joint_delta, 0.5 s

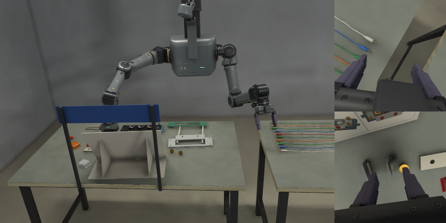R joints 88 39 -117 43 -69 20 -82, 591 -492 78, 0 1 -100, 0 -100 -1, 50. L joints 19 6 20 105 -4 -99 3, 553 435 150, 39 15 -91, 34 -94 0, 94. Torso joints 429. Base. Camera 2129 104 958, -90 -14 -40, -12 99 -7

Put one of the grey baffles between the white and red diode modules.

R489498502499510497504468 L500500501500500500499500 B500500500
